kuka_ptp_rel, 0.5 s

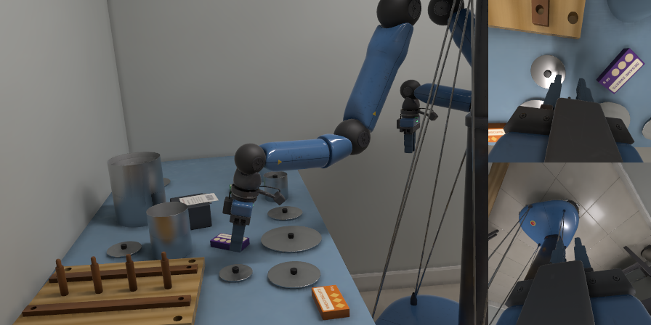R joints -2 -40 141 0 -101 -1, 193 -210 97, 0 0 -100, 5 -100 0, 21. L joints 68 23 74 8 -86 -34, 309 701 63, 19 12 -97, 55 -83 0, 32. Torso joints 733. Base. Camera -412 1532 574, 61 -75 -27, -79 -61 -8

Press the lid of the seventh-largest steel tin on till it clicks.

R: PTP_REL {A1 -0.17, A2 -0.01, A3 0.02, A4 -0.02, A5 0.00, A6 0.16}
L: PTP_REL {A1 1.72, A2 2.97, A3 -5.81, A4 0.37, A5 2.58, A6 -2.07}
